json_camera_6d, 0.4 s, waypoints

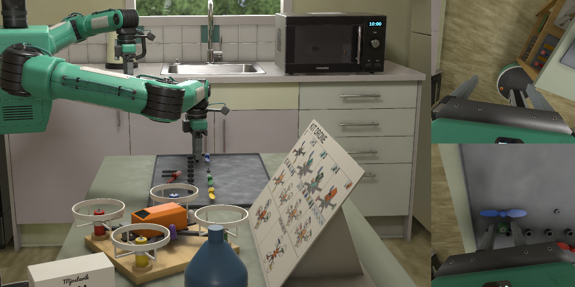R -59 35 2025, 0 97 24, 22 24 -95, 35. L -316 -241 2293, 0 97 24, 25 23 -94, 110. Base. Camera 1341, -1 -97 -24
{"right": {"position": [-0.059, 0.035, 2.025], "rotation": [0.976, -0.054, 0.209, 0.216, 0.236, -0.948], "gripper": 0.035}, "left": {"position": [-0.316, -0.241, 2.293], "rotation": [0.968, -0.064, 0.241, 0.249, 0.231, -0.941], "gripper": 0.110}, "base": [0.000, 0.000, 0.000]}

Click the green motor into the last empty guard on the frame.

{"right": {"position": [-0.059, 0.036, 2.025], "rotation": [0.976, -0.059, 0.208, 0.216, 0.229, -0.949], "gripper": 0.008}, "left": {"position": [-0.316, -0.241, 2.293], "rotation": [0.968, -0.064, 0.241, 0.249, 0.231, -0.941], "gripper": 0.110}, "base": [0.000, 0.000, 0.000]}
